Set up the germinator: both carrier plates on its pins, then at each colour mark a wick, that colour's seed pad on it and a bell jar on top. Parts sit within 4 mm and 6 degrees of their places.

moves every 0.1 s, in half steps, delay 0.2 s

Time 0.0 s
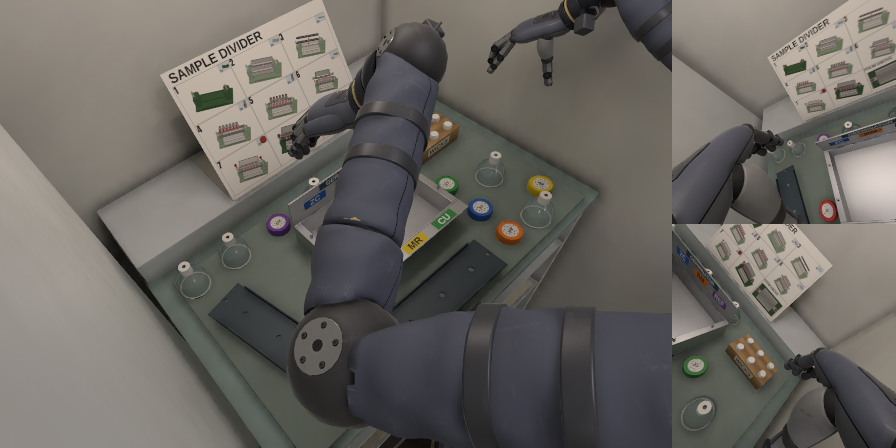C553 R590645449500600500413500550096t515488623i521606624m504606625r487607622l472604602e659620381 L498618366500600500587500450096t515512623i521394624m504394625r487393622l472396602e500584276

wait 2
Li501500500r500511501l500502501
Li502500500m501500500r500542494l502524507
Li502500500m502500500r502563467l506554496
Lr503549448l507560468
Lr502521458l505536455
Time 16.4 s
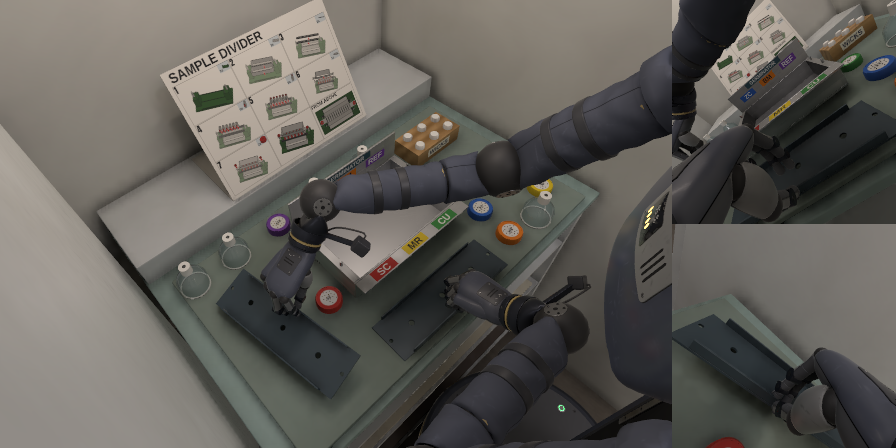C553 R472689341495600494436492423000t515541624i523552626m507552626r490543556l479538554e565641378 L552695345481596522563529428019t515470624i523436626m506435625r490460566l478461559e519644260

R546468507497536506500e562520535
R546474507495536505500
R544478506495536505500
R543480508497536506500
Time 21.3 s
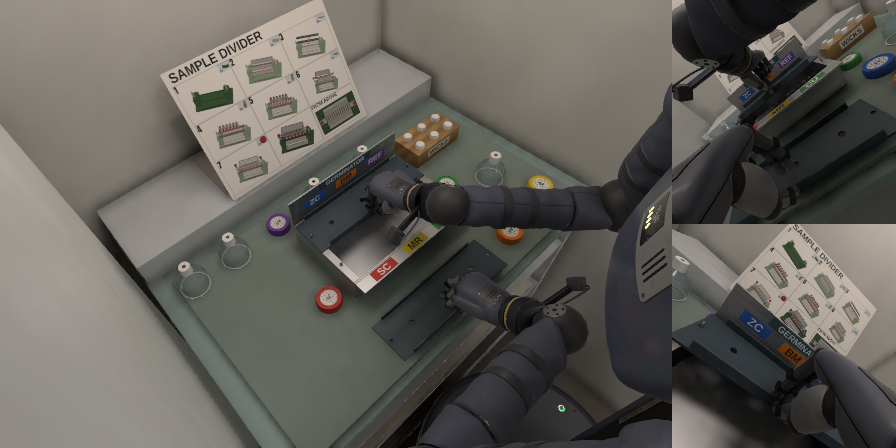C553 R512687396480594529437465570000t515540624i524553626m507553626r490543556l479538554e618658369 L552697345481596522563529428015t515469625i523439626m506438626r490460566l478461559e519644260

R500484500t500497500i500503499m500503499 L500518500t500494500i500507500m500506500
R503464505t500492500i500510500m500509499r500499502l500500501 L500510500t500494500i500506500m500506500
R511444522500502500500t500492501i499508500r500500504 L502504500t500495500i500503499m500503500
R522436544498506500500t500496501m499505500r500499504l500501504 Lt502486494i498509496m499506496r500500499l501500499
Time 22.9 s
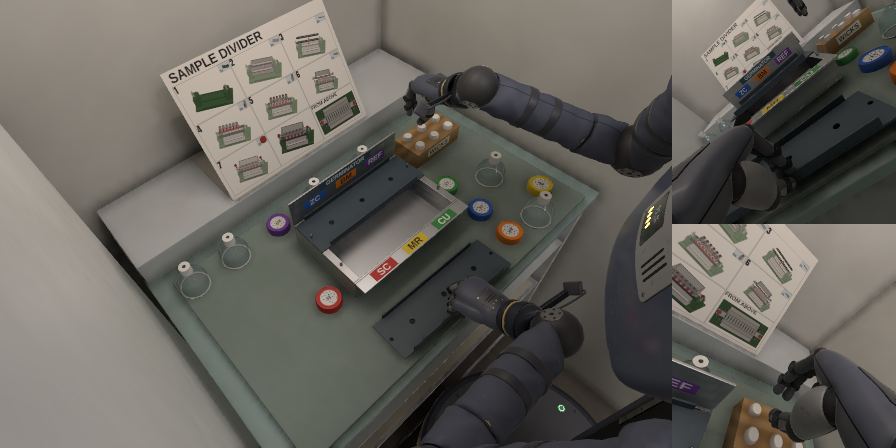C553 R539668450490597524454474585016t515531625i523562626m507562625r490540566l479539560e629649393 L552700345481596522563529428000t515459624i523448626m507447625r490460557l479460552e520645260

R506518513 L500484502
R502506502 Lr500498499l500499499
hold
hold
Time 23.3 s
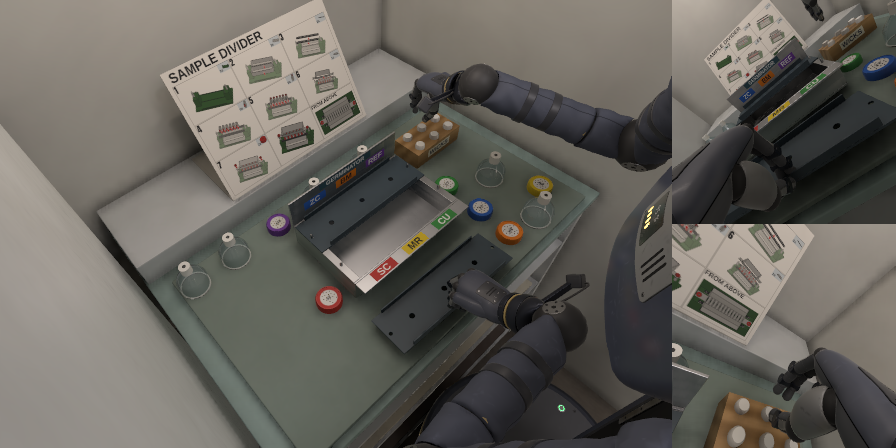C553 R542673456491597523456476586016t515531625i523562626m507562625r490540566l479539560e632647395 L551696345481596522563529428000t515459624i523448626m508447625r490459557l478459551e519644260

Lt506467482m497517490l502502503
hold
Ll501502503
hold
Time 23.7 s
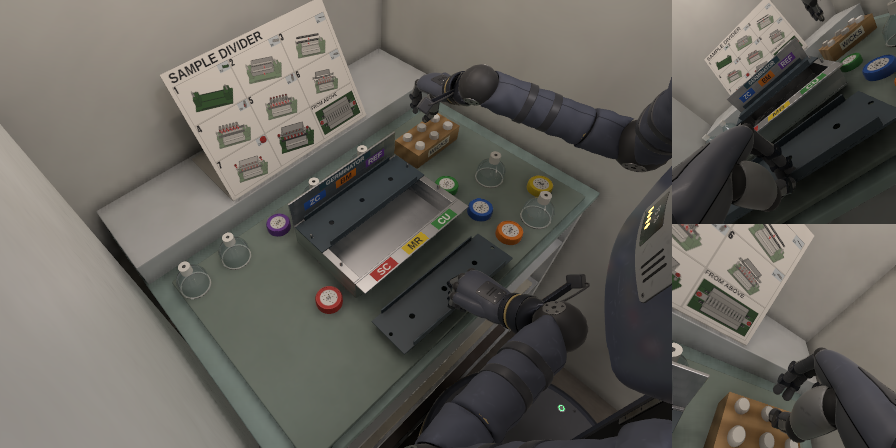C553 R542673456491597523456475586016t515531625i523562626m507562625r490540566l479539560e632647394 L551696345481596522563529428000t515459624i523448626m507447625r490457556l479460552e519644260

Ll501501501
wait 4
Rt500499500i500503501
Rt500490502i500513503m499493494
Rt500475502i498528502m498482476
Rt500464499i496535498m499481459
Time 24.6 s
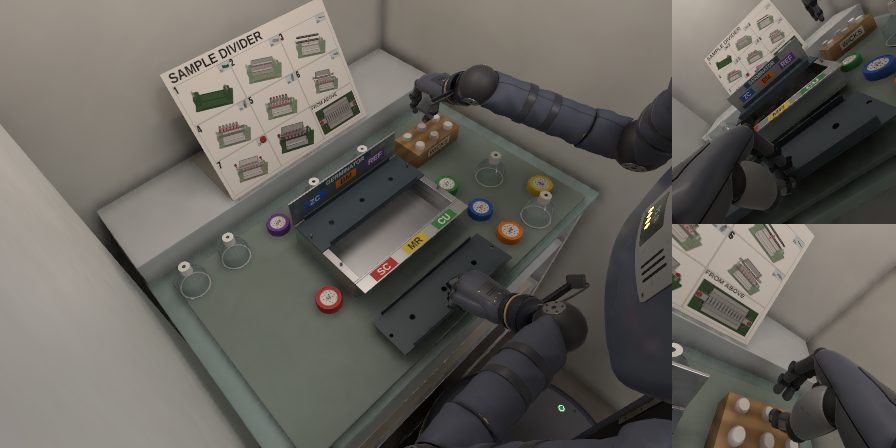C553 R542673456491597523456475586018t515530625i523564626m507562625r490540566l479539560e632647394 L551696345481596522563529428000t514459624i523448626m506447625r490457556l480462554e519644260

Rt500468496i493528495m500492463
Ri494515496m501500477
Ri496506498m501501490
hold
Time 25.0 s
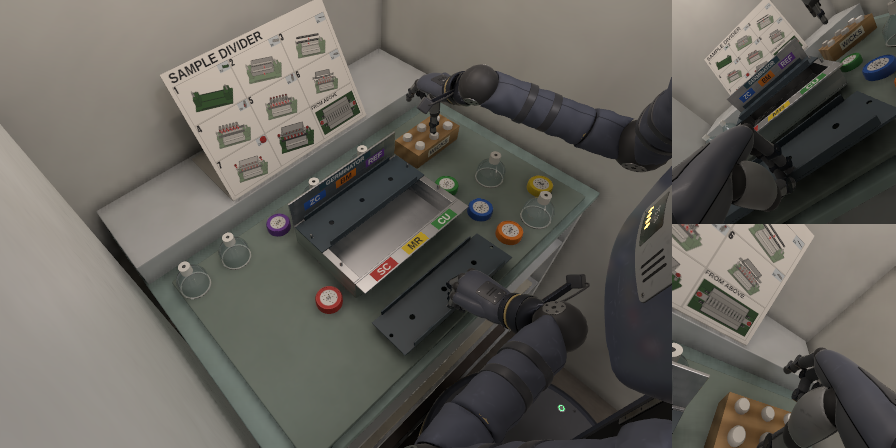C553 R542673456491597523456475586065t515493624i518602625m505543581r490540566l479539560e632647394 L551696345481596522563529428000t514459624i523448626m506447625r490457556l480462554e519644260

hold
R506504503498506500500t500513502i500492502m500500499 L498482500
R511510508496512497500t500516500i500489502 L495460505
R519516511494518497500t500515497i500488501 L487438518502500502500e481482517
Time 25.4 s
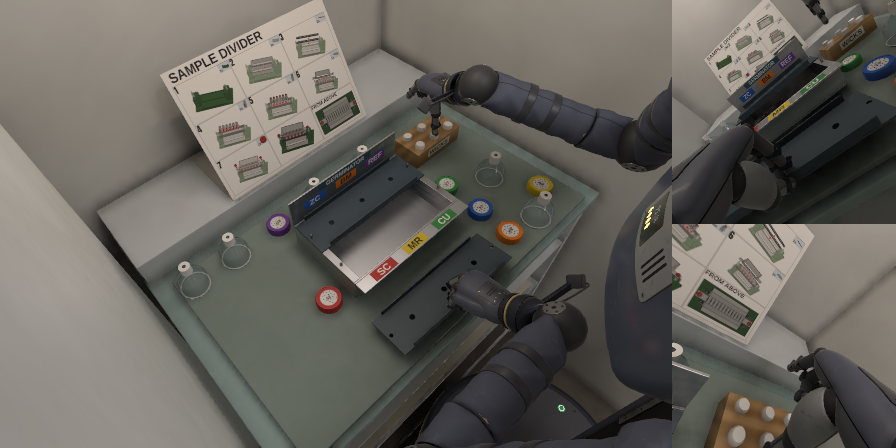C553 R542673456492597523456475587070t515489623i515605624m506543575r490540566l479539560e632647394 L551696345481596521563529428000t514459624i523448626m506447625r490457556l480462554e519644260

R522520515492520499500t500511490i499489494 L477426535e477476531
R526524518490522499500t501512484i500489490 L464432555504500503500e478474539
R526524518490522499500t501510486i501488483 L451446572503498505500e481474546
R524524516490522499500t500507492i501490487 L444466583503498507500e487474551
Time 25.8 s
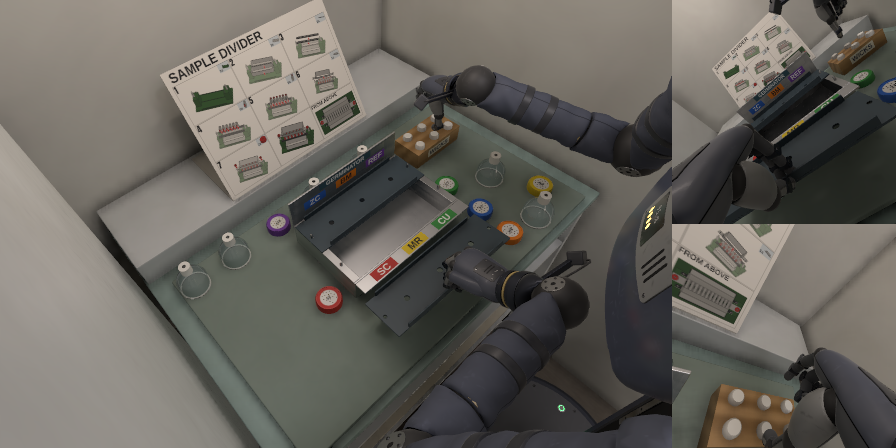C553 R547677459496598519468481593041t515509618i515587622m506543574r490540566l479539560e629648393 L548682351480595522563530428000t514459624i523448626m506447625r490457556l480462554e516641264

R524522516490522499500i501495493 L441484586503498505500e493476549
R526522516492524499500t500503500i500497499 L444502583503498505500e498482544
R526522516492524499500t500501500i500498500 L449514575503498505500e504488541
R526522516490522499500t501505499i501494499m500500498r500500498l500500498 L462524553e508494527
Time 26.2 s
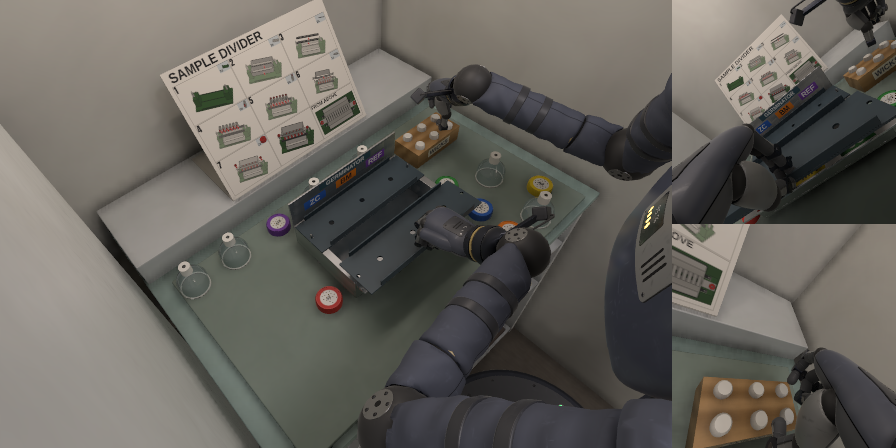C553 R552682462499599512484488598026t516518607i516576607m506543574r490540566l479539560e627650392 L535676369477594524563533430000t514459624i523448626m506447625r490457556l480462554e512635274

R526522516490522501500t500500499i500498499m501500500r499500500l500500499 L477526531504500503500e510500516
R526522516492522501500t501504499i501495499m500500498r500500499l500500499 L492518511
R524520516492522501500t500499501i499502501m500500501r500500501l500500501
R520516513494518501500t500499501 L500500498
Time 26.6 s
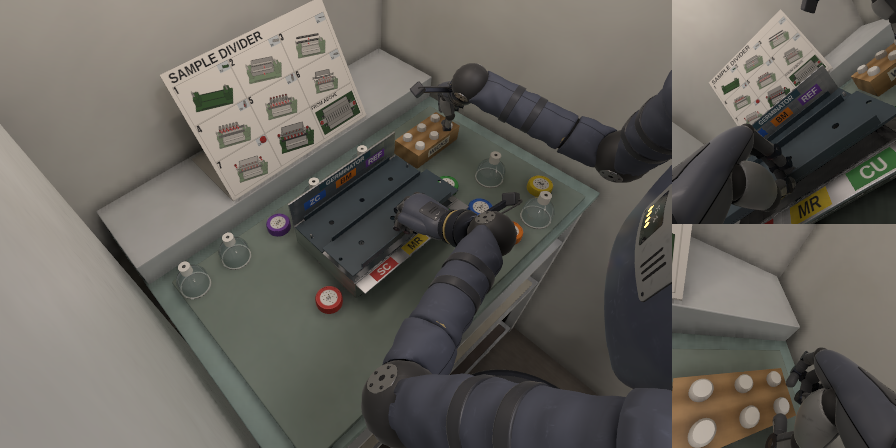C553 R559688466501600504504496600021t516522606i517571607m506543573r490540565l479539559e623651391 L528681379474593525563536431000t514459624i523448626m506447625r490457556l480462554e514634281

R517512511496514501500t500498500
R509508505i500501500
R502502500498502500500
hold
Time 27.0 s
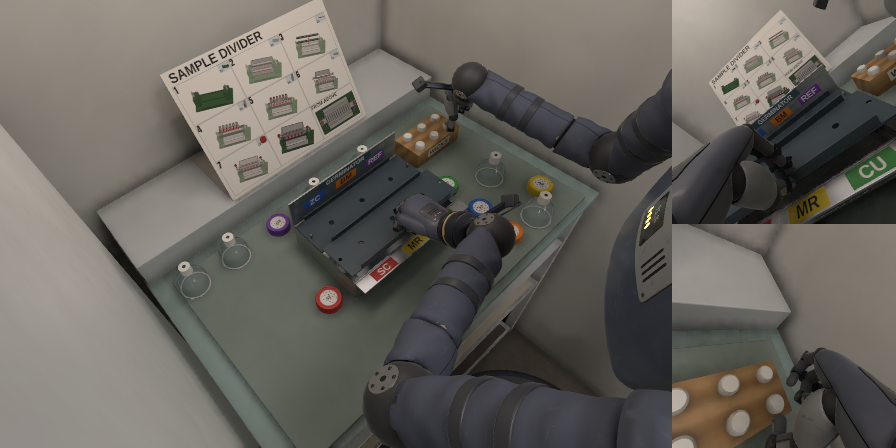C553 R562691468500600500514500599022t516521606i516573608m506543574r490540566l478539560e621651391 L528682379474593525563536431000t514459624i523448626m506447625r490457556l480462554e514634281

hold
L500506500
L500512500
L502512500
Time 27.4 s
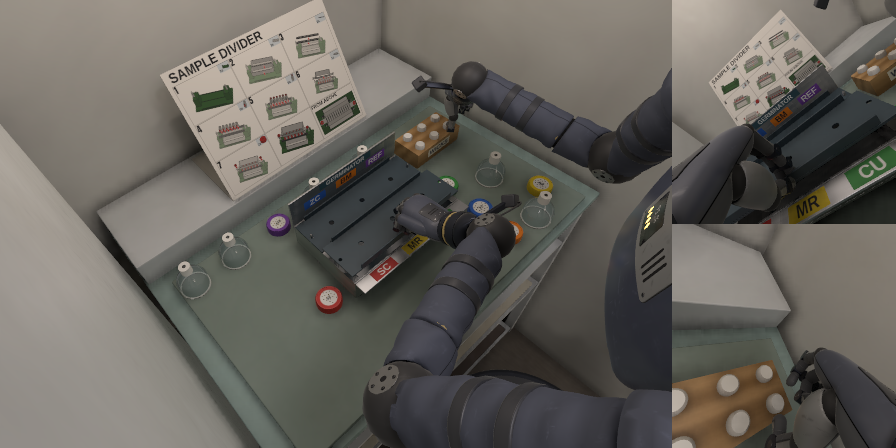C553 R562691468500600500514500599023t517521606i517573608m506543574r490540566l478539560e621651391 L528682379474593525563536431000t514459624i523448626m506447625r490457556l480462554e514634281

L502510500
L500510500
L498512498
L500510498
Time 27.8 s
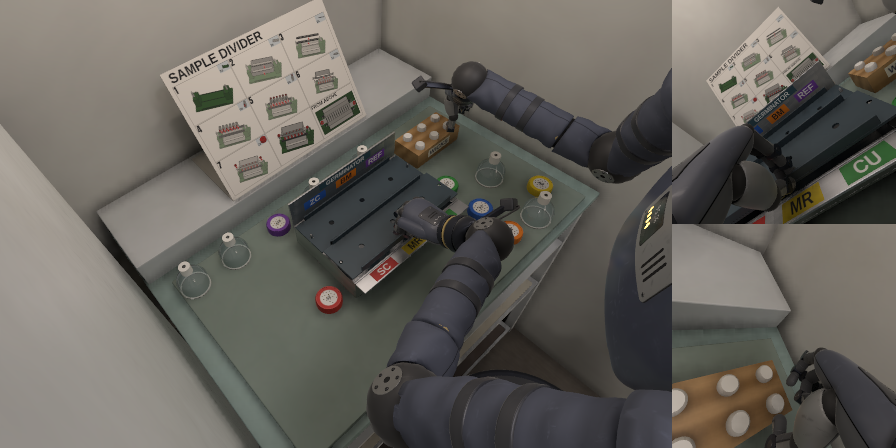C553 R562691468500600500514500599023t517521606i517573608m506543574r490540566l478539560e621651391 L528685379474593525563536431000t514459624i523448626m506447625r490457556l480462554e516635281

L500508500
L500504500
hold
L500502498
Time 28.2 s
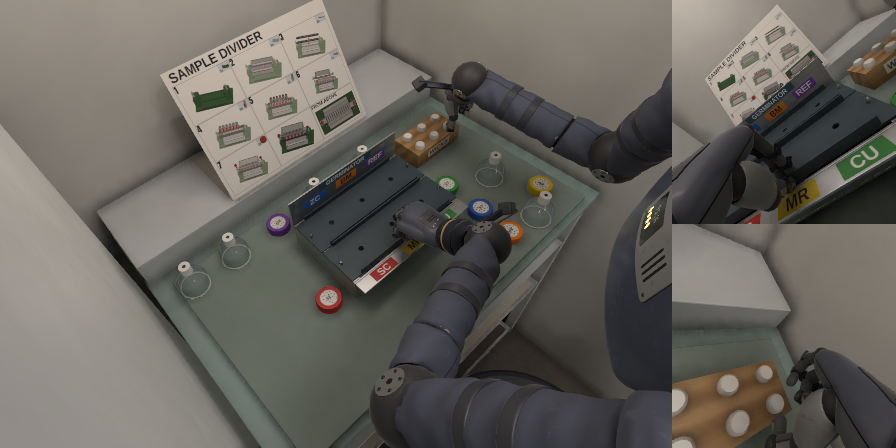C553 R562691468500600500514500599023t517521606i517573608m506543574r490540566l478539560e621651391 L528687379474593525563536431000t514459624i523447626m506447625r490457556l480462554e516636280

hold
R500502500t500504500i500496500 Lt504474488i497515493m499513493l500500501
R500510500t501505500i501495500 Lt501491497i499505498m500505498l500500501
R500520500i501495500 L500500500t500501500i500499500m499499500l501500500
R500524500i500495500 Lt500502500i501498500m499498500l501500500
R500522500t500501500i500495500 L500498500t500503500i500498500m499497500
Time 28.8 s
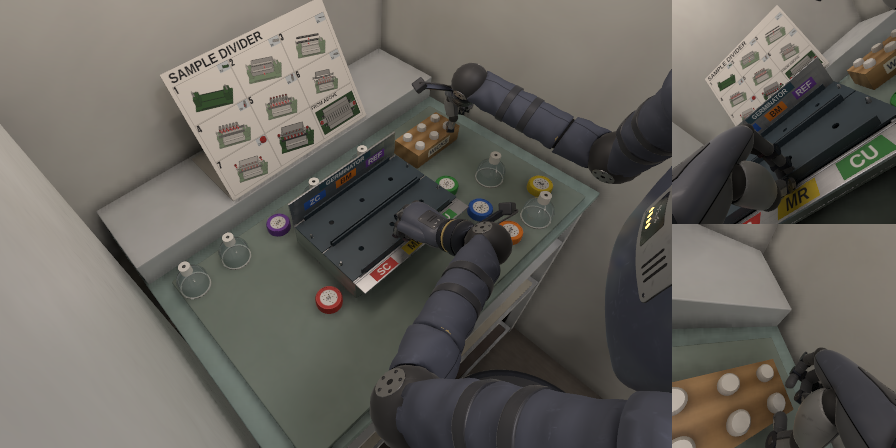C553 R562692468500600500514500599017t517524606i517569608m506543574r490540566l478539560e620651391 L528687379474593525562536431000t514460624i522446626m507446625r490457556l479462555e516636280

R500516500t500502500i501495500 L500484500t500504500i500497499m500497499
R500508500t500503500i501495500 L496466497498500500500t500514500i500486499m500489499r500502503l500500502e486486502
Rt500504500i500495500 L479450491498494498500t501520500i500481499m500482500r500503504e474478498
Rt500500499i500499499 L454444483497486493500t501525501i500477500m500476501r500502506l500499504
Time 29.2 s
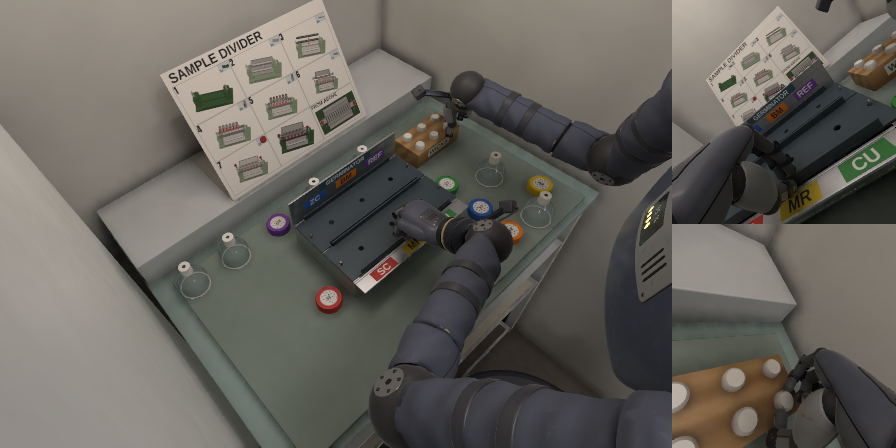C553 R562696468500600500514500599011t517527606i518563608m506543574r490540566l478539560e620651390 L528683379474593525563536431011t514466624i523440625m506440625r490458557l479462555e515635280

Rt500503499i500497498m500500498r500501498l500500498 L427452475496478487500t500521500i501480500m500479500
Rt501505498i501495497m500500497r500500497l501500497 L408464468494474483500t500513500i501487500m500487500r500501503l500499503
R498498498m500500497r500500497 L398476463496472483500r500500502e467476465
R500492498t500505498i501493497m500500497r500500497l501501497 L397484461496470483500r500500502e471478465
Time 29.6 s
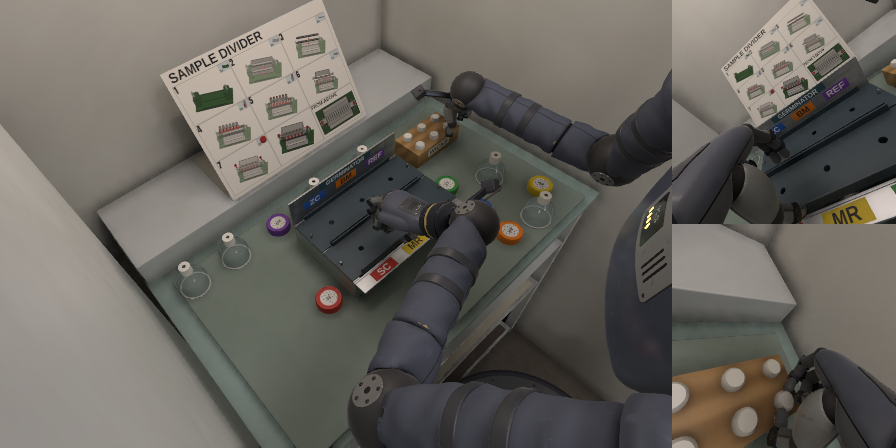C553 R562697468500600500514500599010t517528606i518563607m506543573r490540565l478539558e620652390 L517674375478596520573530438061t515491624i523415625m506415625r490460563l479461558e510631278

R500482500m500500497r500500497 L395492460497468481500t500501500r500500502e477482466
R500470500m500500497r500500497l500500498 L395496460499468482500r500500502e478484469
R498448500m500500497r500500497l500500498 L395498458501468482500
R496430497 L395502458501470482500
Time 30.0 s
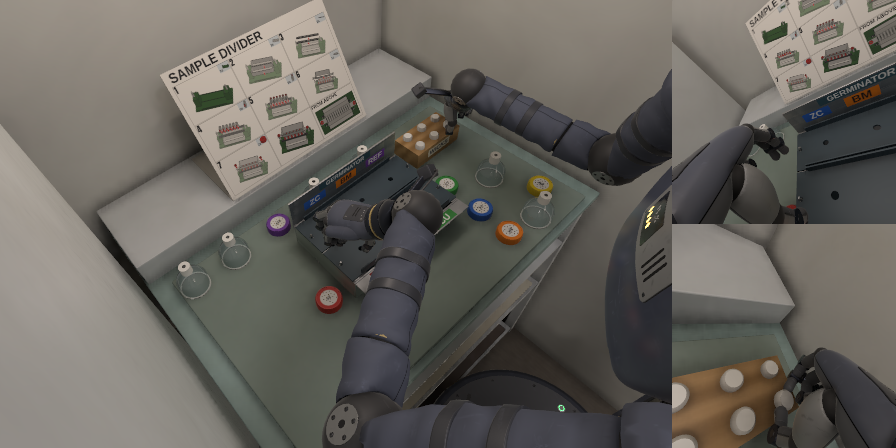C553 R562694468500600500514500599009t518529606i518563608m506543569r490540561l479540555e620651390 L494671366488598513588517456068t515495624i524412625m506412625r490460565l479461560e504627270

R486428484500502500500m500500497r500501498l500501498 L399504459502472484500
R473438466500504500500e483498506 L406506462502472486500
R457454447500506500500e470504496 L427506471502478488500
R443466433500506500500m500501498r500501498l500501499e457510488 L452504481503486492500
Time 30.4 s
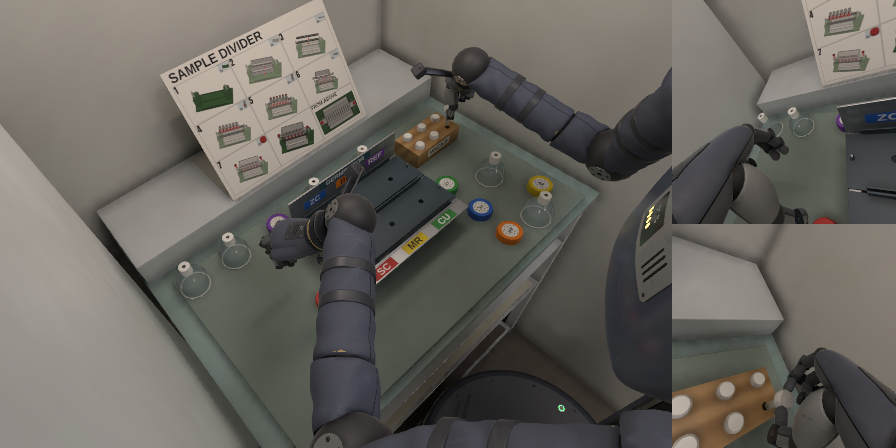C553 R560680466500600500515500599009t518529607i518563608m506544565r490541558l478540553e620650392 L472672357498599513597505477068t515495624i524412625m506412625r490460566l479461560e500624264

R436478424500508500500e449512478 L477502491
R437486422500508500500e445510474 L492500497500498500500
R437494420498508500500m500501499r499502499e444510470
R435500420498508500500e442508467 L502500500
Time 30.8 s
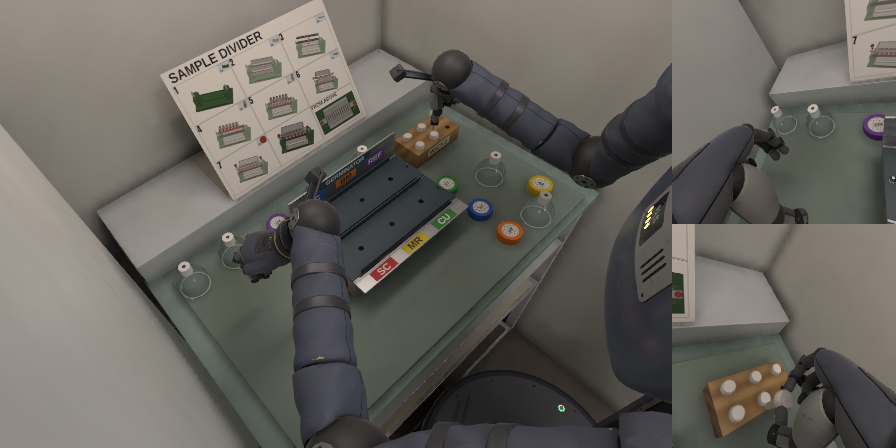C553 R548673451500600501520499598010t518529607i518563608m506544563r490542556l478541551e611652390 L463673354502599514599500486068t515495624i524412625m506412625r490460566l479461560e499623263

R435504422500508500500e442506465
R437506422500508500500e445504464
R440510427500508500500
R445514433498506500500
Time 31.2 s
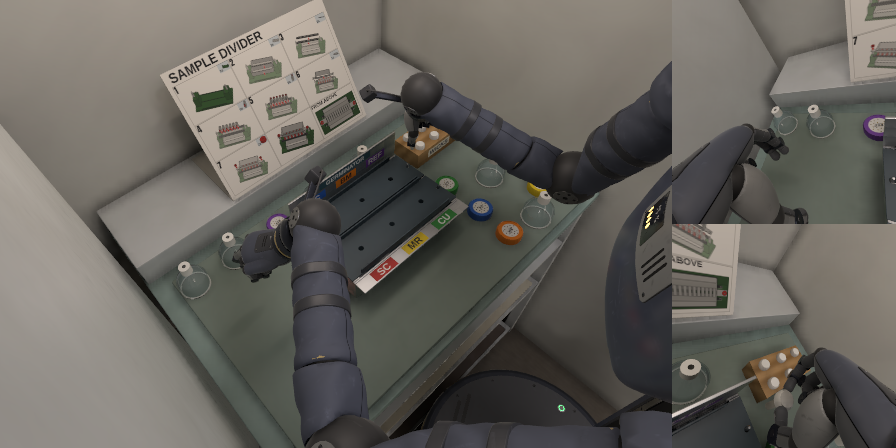C553 R534674434500600500526500596010t518529607i518563608m506545562r490543556l478542551e599654383 L463673354502599514599500486068t515495624i524412625m506412625r490460566l479461560e499623263

R459516450498504500500
R474514468
R488510486500502500500
hold
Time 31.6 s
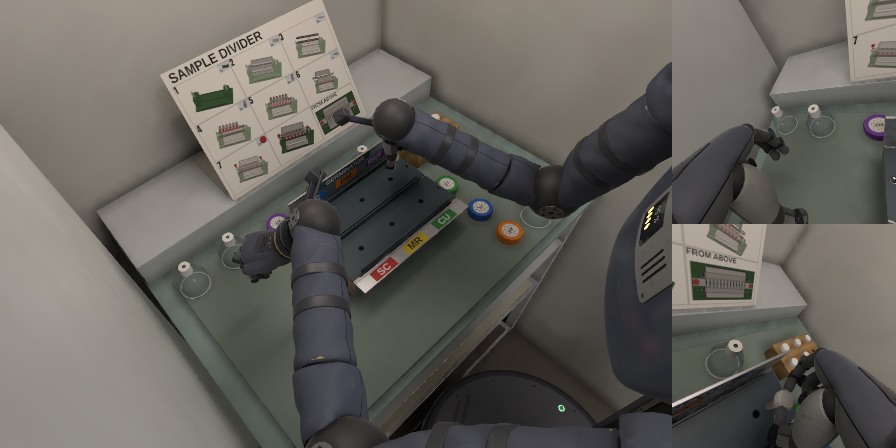C553 R523676421500600500530500595010t518529607i518563608m506545562r490543556l478542551e589654375 L463673354502599514599500486068t515495624i524412625m506412625r490460566l479461560e499623263

R502500500
hold
R502502500
R502510502498500502500
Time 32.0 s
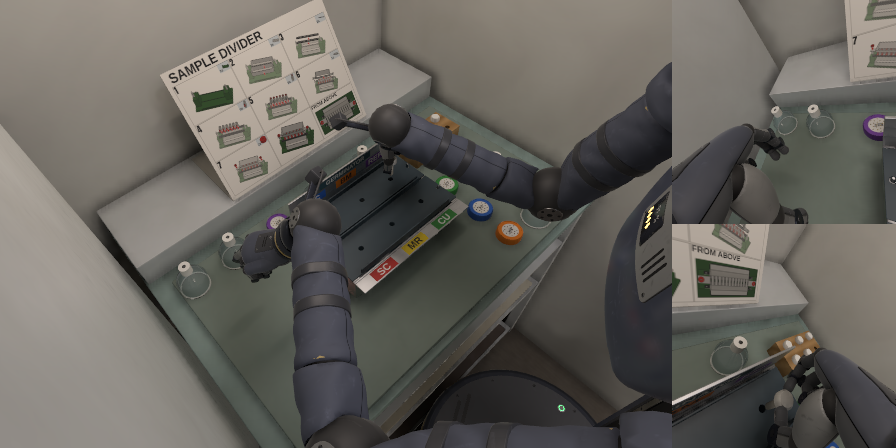C553 R522677420500600500531500595010t518529607i518563608m506545562r490543556l478542551e588654374 L463673354502599514599500486068t515495624i524412625m506412625r490460566l479461560e499623263

R502518502
R502524500498500502500
R500526500
R500534500
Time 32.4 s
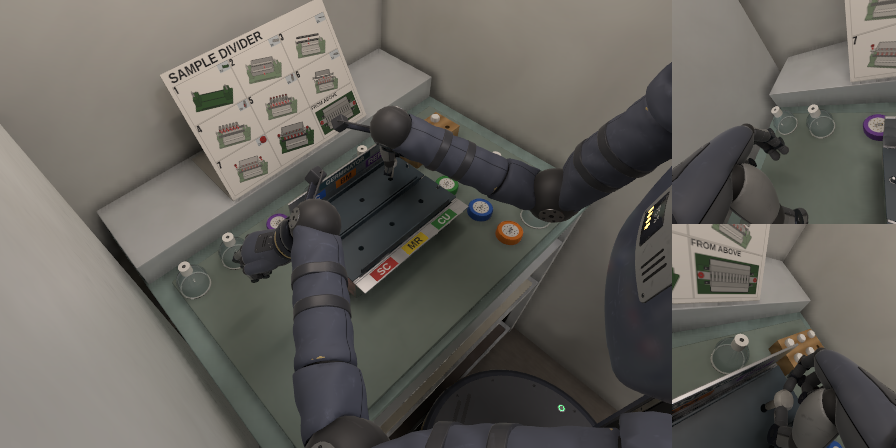C553 R523680420499600499531501595010t518529607i518563608m506545562r490543556l478542551e589654373 L463673354502599514599500486068t515495624i524412625m506412625r490460566l479461560e499623263

R500544500
R500540500
R500530500
R502518500
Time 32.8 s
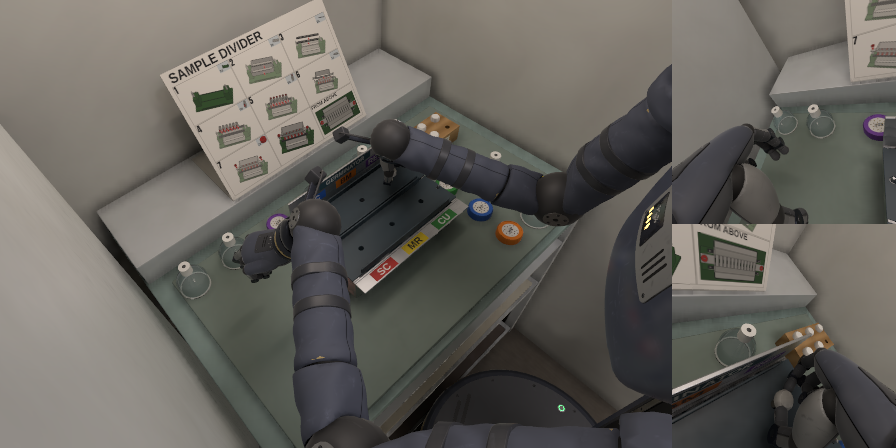C553 R523688420499600498531502595010t518529607i518563608m506545562r490543556l478542551e590655372 L463673354502599514599500486068t515495624i524412625m506412625r490460566l479461560e499623263

R502510498
R500504500
hold
hold
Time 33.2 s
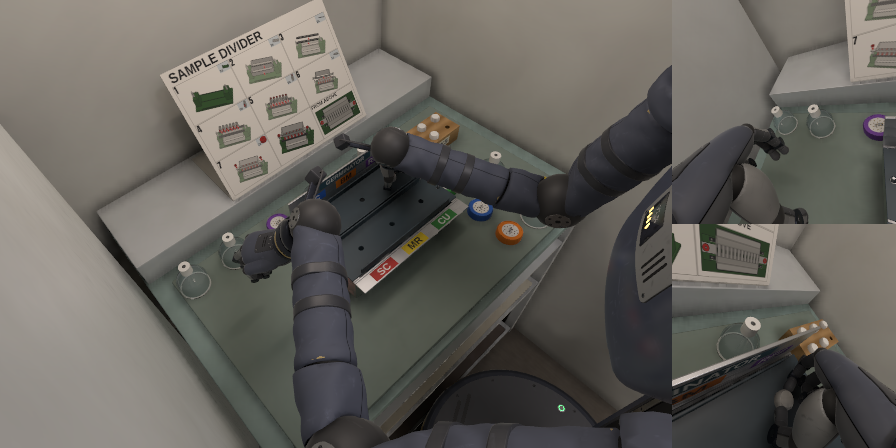C553 R523691420499600499531502595010t518529606i518563608m506545562r490543556l478542551e591656371 L463673354502599514599500486068t515495624i524412625m506412625r490460566l479461560e499623263

R500502500t499504498i501494498
Rt500501499i501498499
Rt500499500i500501500
R500498498t500497500i500502500
R500486500t500496501i499503500
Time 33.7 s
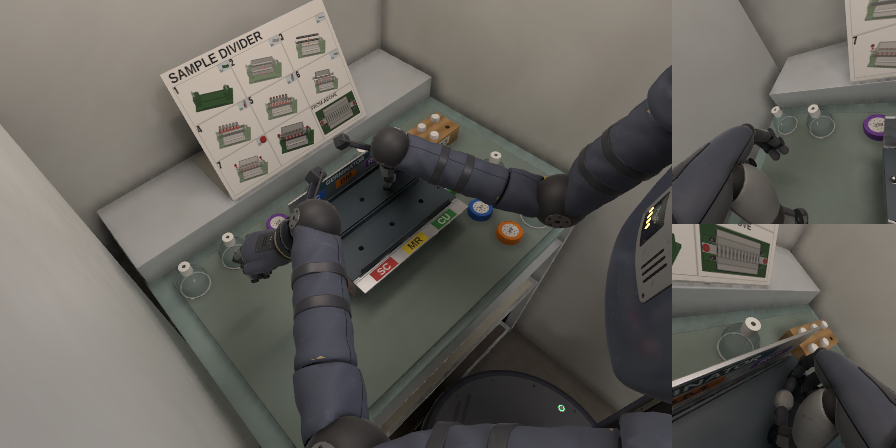C553 R522691420499600499531502595010t518529606i518564608m506545562r490543556l478542551e591656371 L463673354502599514599500486068t515495624i524412625m506412625r490460566l479461560e499623263

R502470502t499495501i499504500e500498512
R511450508500498500500t499494500i499508500m500499505r500498504l500499502
R522442513500496500500m500498507r500499503l501498505
R540450528500492500500m500498507r500498507l500499504
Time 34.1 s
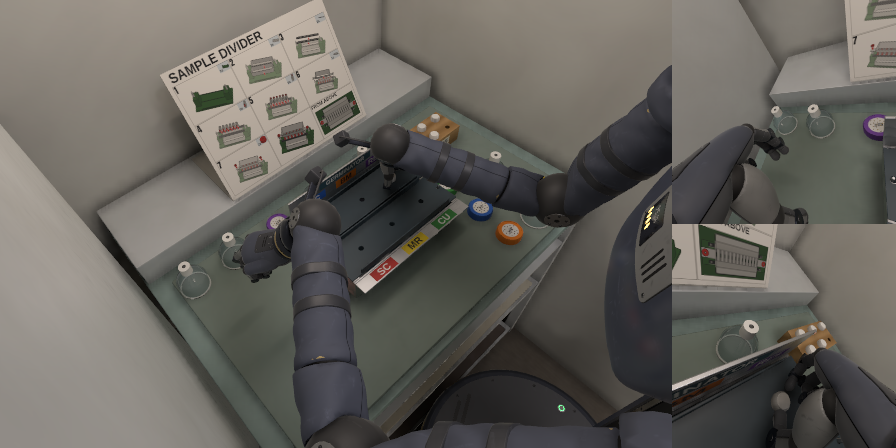C553 R523688420499600499531502595016t517525607i517567608m506545562r490543556l478542551e591655372 L463673354502599514599500486068t515495624i524412625m506412625r490460566l479461560e499623263

R556466543500488498500m500500506r500499504
R564486560500484498500m500500505r500500504l500500502
R564504572500482500500r500500502
R557518581502482500500r500500502l501500502e569492542
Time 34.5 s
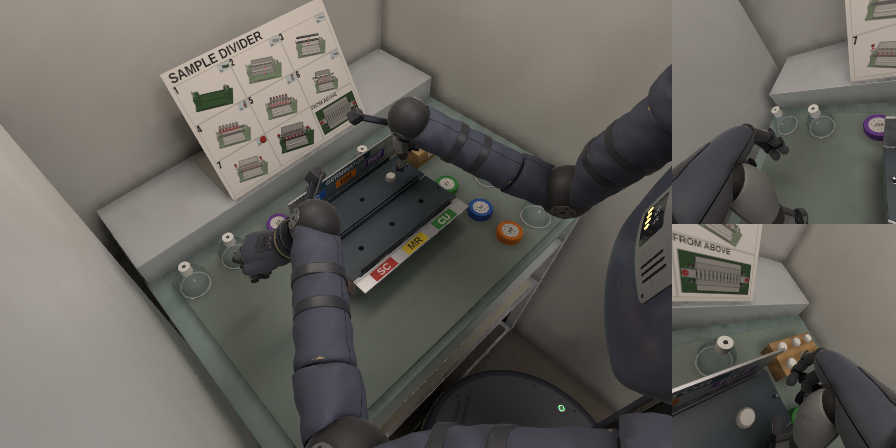C553 R531678426499600499525501597023t517520607i517574608m506543571r490541562l478540556e597656377 L463673354502599514599500486068t515495624i524412625m506412625r490460566l479461560e499623263

R546526586502482500500r500500502
R533532590502482500500r500500502l501500501
R521534592502482500500r500499501l500500501
R509534588502484500500l500499501
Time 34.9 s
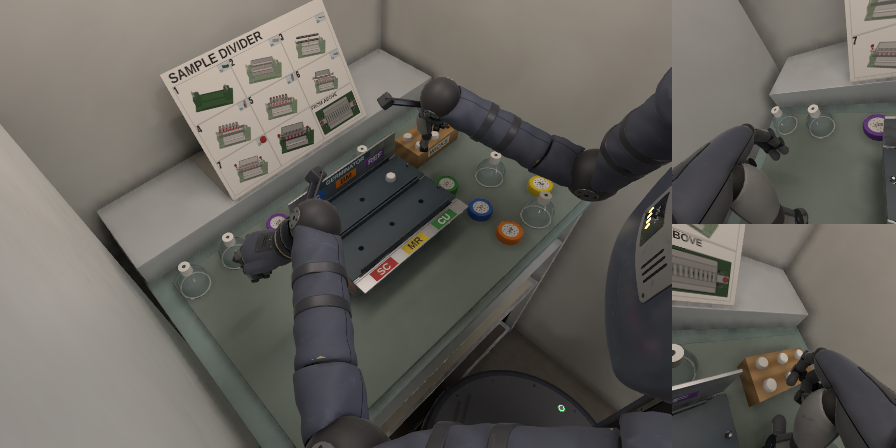C553 R543681443500600499512501599023t517520607i517574608m506543574r490541565l478540558e611654385 L463673354502599514599500486068t515495624i524412625m506412625r490460566l479461560e499623263

R503532579502486500500
R499526561500490500500
R496518540500494500500
R495508520
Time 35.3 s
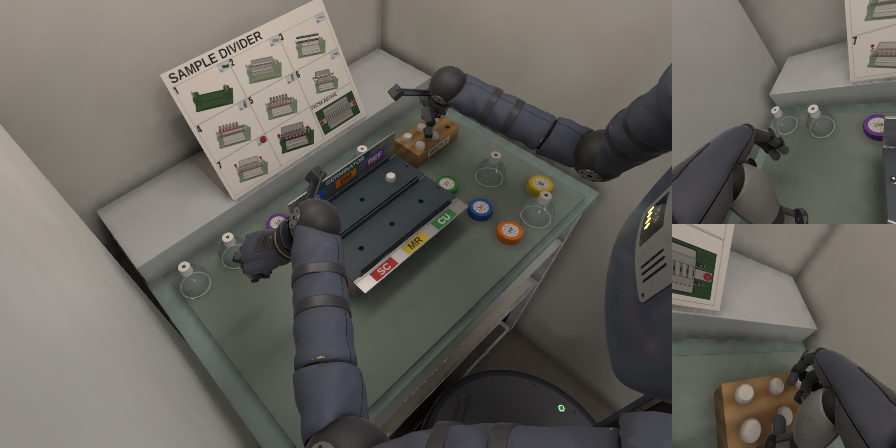C553 R546688462500600500500500600023t517520607i517574608m506543574r490540566l478539559e614650394 L463673354502599514599500486068t515495624i524412625m506412625r490460566l479461560e499623263

hold
R500500498
hold
hold
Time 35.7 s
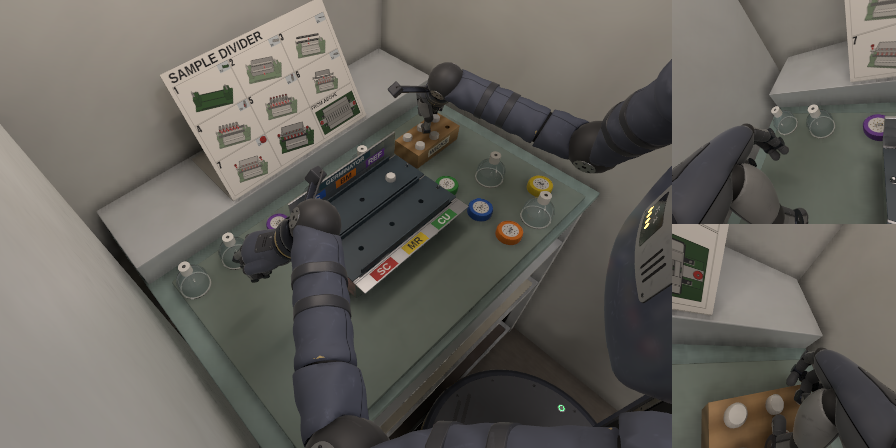C553 R546691468500600499497501600023t517520607i517574608m506543574r490540566l478539559e612649396 L463673354502599514599500486068t515495624i524412625m506412625r490460566l479461560e499623263

hold
R500512500t500505500i500495500
R500522498
R500524498i501495500
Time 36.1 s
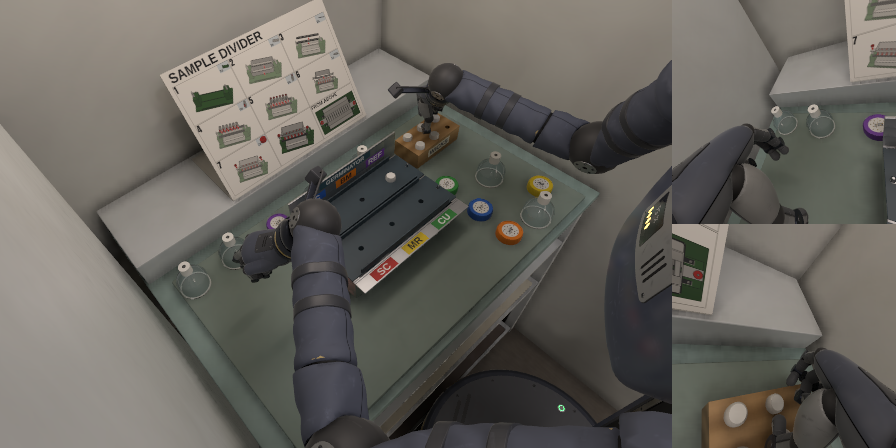C553 R546691468500600500497500600023t517520607i517573608m506543574r490540566l478539559e613649396 L463673354502599514599500486068t515495624i524412625m506412625r490460566l479461560e499623263

R500520500t501502500i501495500
R500514500i501495500
R500508500t500502500i500495500
Rt500503500i500495500
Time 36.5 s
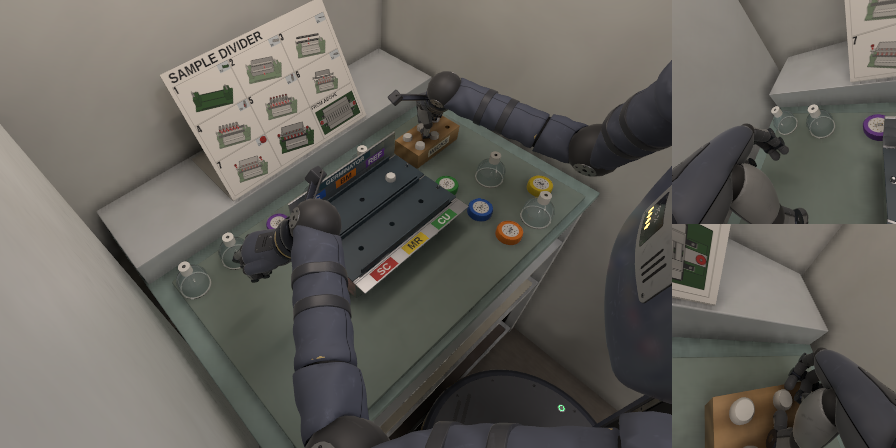C553 R546696467500600500497500600014t517526607i518565608m506543574r490540566l478539559e612650395 L463673354502599514599500486068t515495624i524412625m506412625r490460566l479461560e499623263

Rt500504499i500495500
Rt500501499i500499499
Rt500503498i501497498m500500498r500501498l501500499
R500498500t500505498i501495497m500500497r500500497l501501497
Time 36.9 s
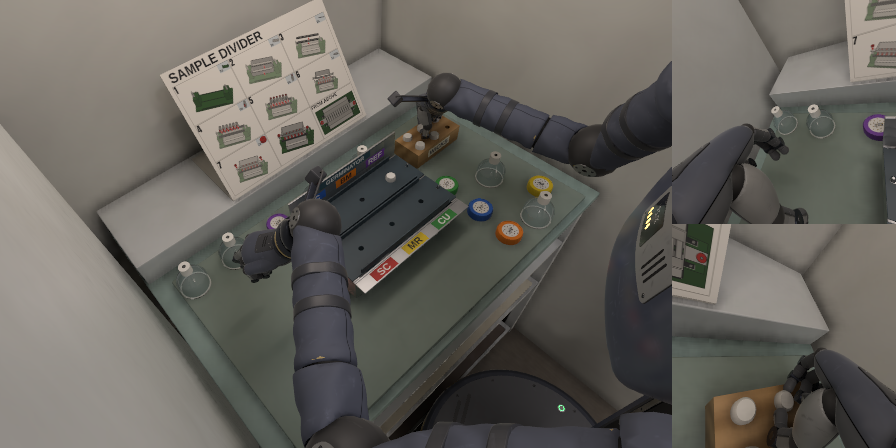C553 R546696467500600500497500600010t517527607i518563608m506543574r490540566l478539559e612650395 L463673354502599514599500486068t515495624i524412625m506412625r490460566l479461560e499623263

R500492500m500500497r500500497
R500480500t500505498i501493497m500500497r500500497l501500497
R500466500m500500497r500500497l501500498e506492511
R500442498i501492497m500500497r500500497l500500498
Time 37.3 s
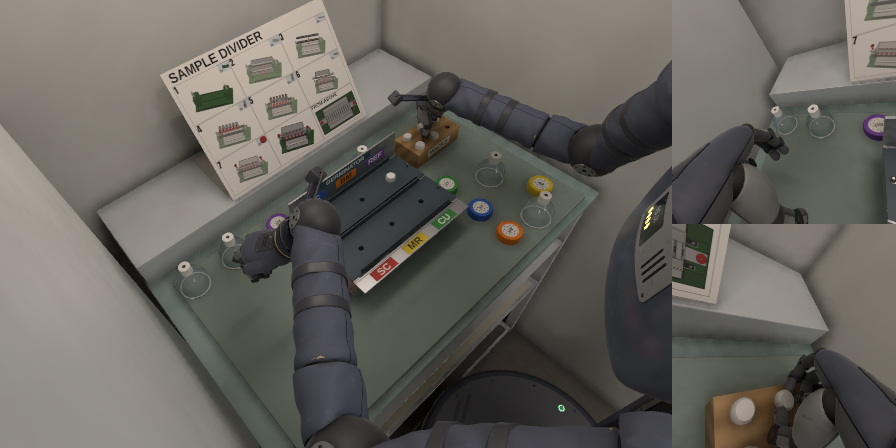C553 R546696467500600500497500600009t517529606i518563608m506543571r490540563l479540556e612650395 L463673354502599514599500486068t515495624i524412625m506412625r490460566l479461560e499623263

R497424492500496500500
R488422474500486500500m500500497r500501497l500500498
R479432452500476500500
R471448433500470500500m500500497r500501498l500501498
